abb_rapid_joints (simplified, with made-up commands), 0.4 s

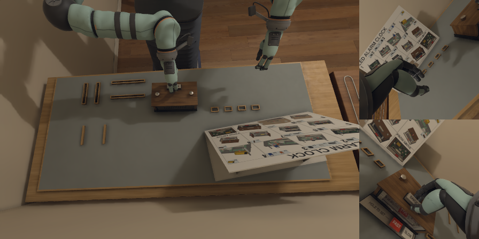R joints 90 32 -81 102 76 -101 126, 520 10 98, 3 -1 -100, 100 -2 3, 12, tips 12 26 104, 20 51 106, 5 51 106. L joints 82 99 -84 128 73 -53 75, 466 322 136, 0 0 -100, -100 9 0, 21, tips 13 -22 105, 20 -56 106, 5 -56 105. Torso joints 216. Base. Camera 813 46 682, -27 -3 -96, 5 100 -5
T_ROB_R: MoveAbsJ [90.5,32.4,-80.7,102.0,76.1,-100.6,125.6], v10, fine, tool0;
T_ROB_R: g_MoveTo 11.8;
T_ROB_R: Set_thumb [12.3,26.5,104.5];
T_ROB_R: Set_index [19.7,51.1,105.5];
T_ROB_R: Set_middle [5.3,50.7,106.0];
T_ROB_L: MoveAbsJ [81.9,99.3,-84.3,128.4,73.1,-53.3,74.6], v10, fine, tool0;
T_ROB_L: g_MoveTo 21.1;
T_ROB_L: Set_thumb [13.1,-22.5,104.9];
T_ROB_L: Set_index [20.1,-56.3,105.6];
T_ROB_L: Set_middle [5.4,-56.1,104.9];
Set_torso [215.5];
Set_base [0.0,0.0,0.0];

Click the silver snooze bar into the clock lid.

T_ROB_R: MoveAbsJ [90.4,32.4,-80.7,102.0,76.0,-100.6,125.8], v10, fine, tool0;
T_ROB_R: g_MoveTo 0.0;
T_ROB_R: Set_thumb [12.7,35.5,101.8];
T_ROB_R: Set_index [19.1,46.7,104.3];
T_ROB_R: Set_middle [4.8,46.8,103.3];
T_ROB_L: g_MoveTo 21.3;
T_ROB_L: Set_index [20.1,-56.2,105.6];
T_ROB_L: Set_middle [5.8,-55.6,104.8];
Set_base [0.1,0.0,0.0];
